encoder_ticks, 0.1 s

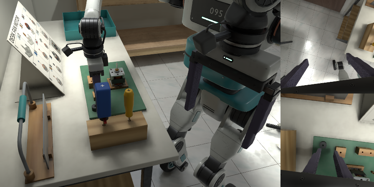R joints 103 42 -113 96 -81 76 -102, 484 -219 73, -1 0 -100, -45 -89 1, 42. L joints 130 39 -116 78 -61 97 -146, 505 270 302, 0 0 -100, 0 -100 0, 128. Torso joints 331. Base. Camera 875 441 652, -54 -59 -61, -75 66 3
3222,2521,767,3139,1127,2913,887,42,3528,2489,728,2935,1357,3157,388,128,331,0,0,2048

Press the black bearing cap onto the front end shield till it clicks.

3199,2485,772,3086,1123,2899,874,42,3529,2489,728,2936,1358,3157,388,128,331,0,0,2048
